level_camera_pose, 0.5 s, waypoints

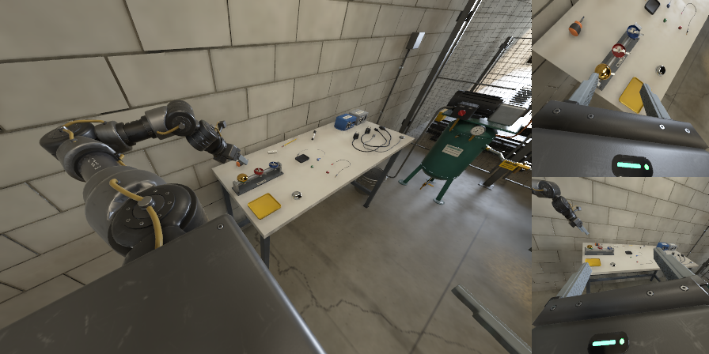R 321 255 92, -30 7 95, 87 -40 30, 110. L -119 427 600, 38 78 49, 86 -9 -50, 74. Camera 661, 0 66 75, 100 0 0
R580564273470507595587460530110 L470607400538578549586491450074

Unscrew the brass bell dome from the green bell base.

L470630415510586549598500479074
